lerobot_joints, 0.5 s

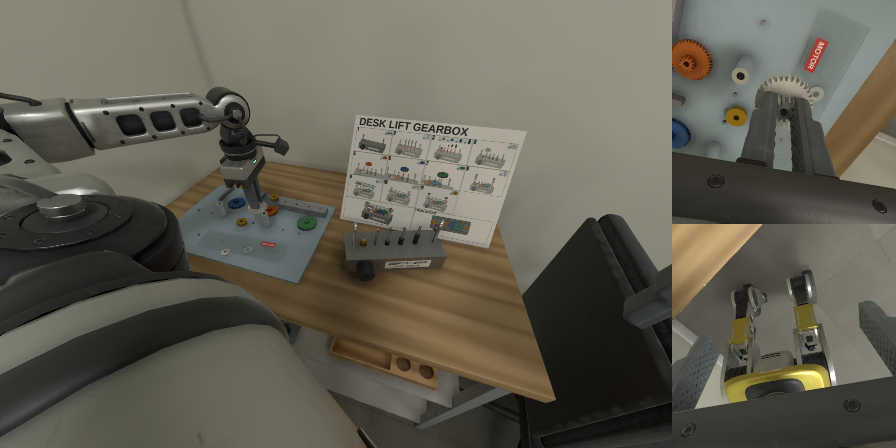R joints 110 34 -71 118 -60 107 -88, 300 -100 324, 0 0 -100, 0 -100 0, 110. L joints 76 108 -79 112 -87 86 -45, 270 507 137, 0 0 -100, -77 -64 0, 13. Torso joints 440. Base. Head 45 43. Camera 98 59 468, 52 52 -68, 71 -71 0
{"right_j1.pos": 110.2, "right_j2.pos": 33.9, "right_j3.pos": -71.3, "right_j4.pos": 117.9, "right_j5.pos": -59.9, "right_j6.pos": 107.0, "right_j7.pos": -88.5, "right_grip.pos": 100, "left_j1.pos": 76.2, "left_j2.pos": 107.5, "left_j3.pos": -79.3, "left_j4.pos": 112.2, "left_j5.pos": -87.1, "left_j6.pos": 86.2, "left_j7.pos": -45.1, "left_grip.pos": 11, "t1.pos": 439.6, "forward.pos": 0.0, "left.pos": 0.0, "turn_left.pos": 0.0, "pan.pos": 45.1, "tilt.pos": 42.9}

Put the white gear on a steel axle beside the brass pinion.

{"right_j1.pos": 110.2, "right_j2.pos": 33.9, "right_j3.pos": -71.2, "right_j4.pos": 117.9, "right_j5.pos": -59.9, "right_j6.pos": 107.0, "right_j7.pos": -88.5, "right_grip.pos": 100, "left_j1.pos": 76.3, "left_j2.pos": 89.3, "left_j3.pos": -71.5, "left_j4.pos": 117.3, "left_j5.pos": -87.9, "left_j6.pos": 94.4, "left_j7.pos": -18.2, "left_grip.pos": 0, "t1.pos": 439.6, "forward.pos": 0.0, "left.pos": 0.0, "turn_left.pos": 0.0, "pan.pos": 44.9, "tilt.pos": 42.9}
